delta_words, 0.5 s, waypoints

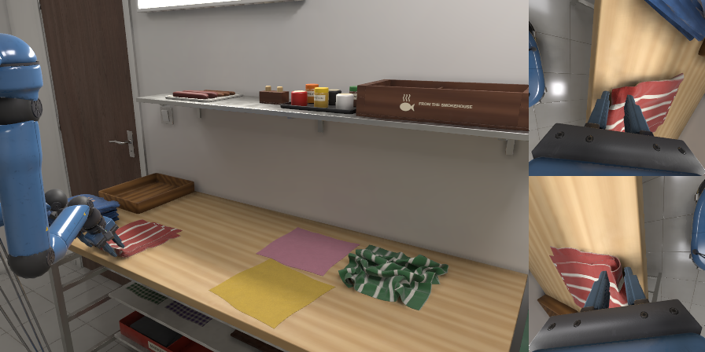R -530 687 1353, 26 87 42, -51 50 -70, 29. L -647 688 1434, 27 86 43, 51 -50 70, 29. Base. Camera 724, -1 30 95, 100 2 0

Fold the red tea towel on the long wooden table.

R left 7 up 26 near 9 tipnear 3 tipleft 2 open 5 L left 7 up 26 near 10 tipnear 4 tipleft 2 open 5 B500500500
